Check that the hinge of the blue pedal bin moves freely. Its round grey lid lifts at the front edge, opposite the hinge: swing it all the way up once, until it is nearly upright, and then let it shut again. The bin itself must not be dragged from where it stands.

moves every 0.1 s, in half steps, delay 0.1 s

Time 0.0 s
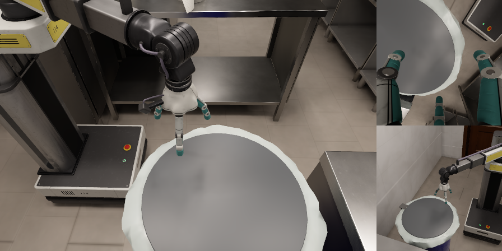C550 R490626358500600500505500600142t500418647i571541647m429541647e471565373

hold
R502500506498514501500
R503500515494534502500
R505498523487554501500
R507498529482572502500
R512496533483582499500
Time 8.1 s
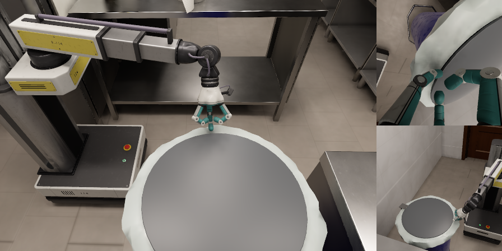C550 R515666390503587451505451413010t500500647i516510608m483510609e489613427

R501508497507500500500
R501510497510500501500
R499510498510498501500
R502510499510498501500
R501510497512500500500
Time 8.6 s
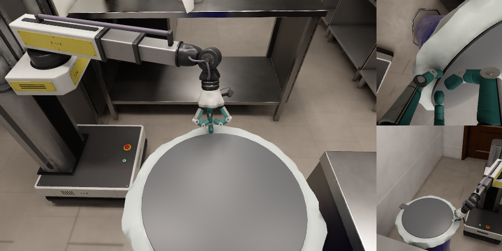C550 R515668390503590457505457410010t500500647i516510608m483510609e490613424

R501510497513500501500
R499510498513500501500
R500510500513500501500
R499510498514500500500
R500498500496500500500
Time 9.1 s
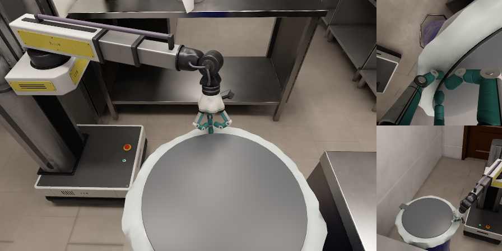C550 R515671390502595470506469405013t500505644i516510608m483510609e491613417

Rt500494504
R499496503494500499500t500494503
Rt500495503
R500500500t500495503
Rt500495503
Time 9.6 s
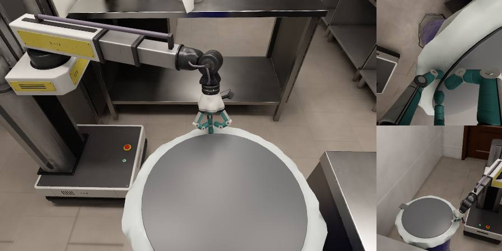C550 R515670389502594465506465407011t500502646i516510608m483510609e490613419

R502500499t500494503
R501500494
R501500490498500501500t500493503
R500500488t500494503
R500500488
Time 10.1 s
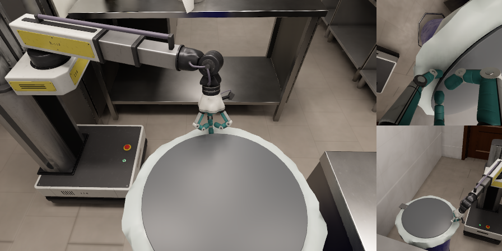C550 R515670388502593464506464407010t500500647i516510608m483510609e491613418

R500500488
R501500490
R501500490t500498501
R501500490t500499500
R501500487t500501500
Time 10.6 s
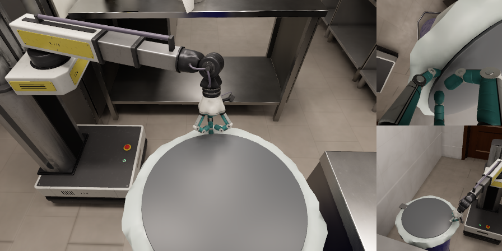C550 R515670385502593464506464407012t500496649i516510608m483510609e491613416

R501500490t500502499
Rt500503499
Rt500505498
Rt500506497
Rt500507497
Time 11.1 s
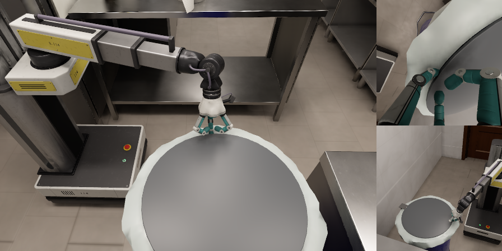C550 R515670384502594465506465407013t500495649i516510608m483510609e491613415

R501498497497500499500t500508496
R501494497493500500500t500509496
R500490500487500499500t500510495
R500488500485500498500t500511494
R501484497483500499500
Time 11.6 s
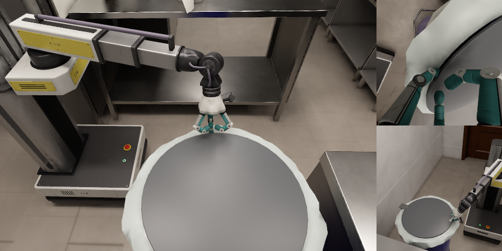C550 R515669384503591459505459409012t500496649i516510608m483510609e491613417

R501482497481500500500t500511494
R501478497480500499500
R500474496475500497500t500509495
R499468491473500498500
R500462493470500498500t500506496
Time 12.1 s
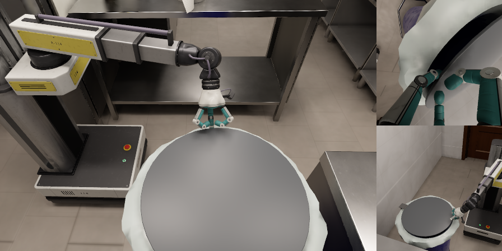C550 R515663383503582442505442419011t500502646i516510608m483510609e490613425

R500456493467500497500t500505497
R498452494467500497500t500504497
R498450494466500498500
R497446492466500498500t500503498
R499444491466500498500
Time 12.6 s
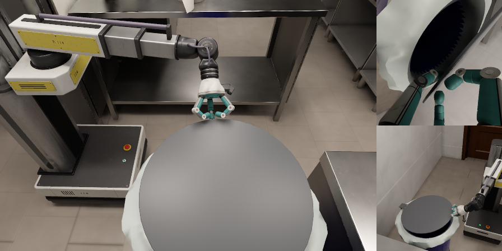C550 R515650381505561421504421439011t500502645i516510608m483510609e488613434

R498442489466500498500t500503498
R497438488466500498500t500503498
R497436488466500498500
R497436485466500498500t500504498
R497434481466500496500t500504498
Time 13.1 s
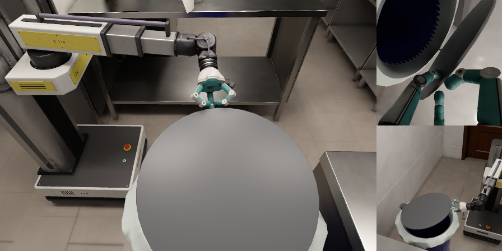C550 R515634377505534406502406466010t500500647i516510608m483510609e487613439

R495432477465500497500
R495430474466500498500
R495430470466500498500
R494430468466500498500t500506497
R493430464466500498500
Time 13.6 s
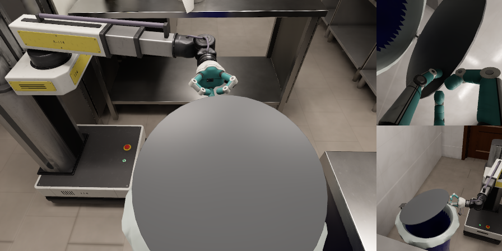C550 R513613369506501400500400499010t500499647i516510608m483510609e486613436

R493430459466500498500
R491430453466500498500
R490432444466500498500
R489434435467500497500
R487440428470500498500
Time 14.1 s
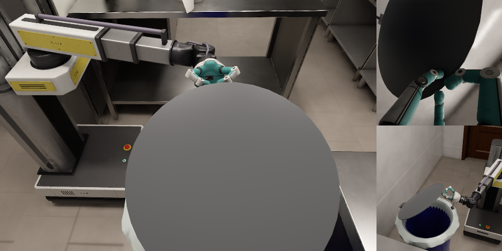C550 R511596357506473404499404527011t500503645i516510608m483510609e485613426

R487446420473500498500t500501500
R487450416473500498500t500499501
R485456414476500499500
R484462413477500498500t500497502
R485466410480500499500t500496502
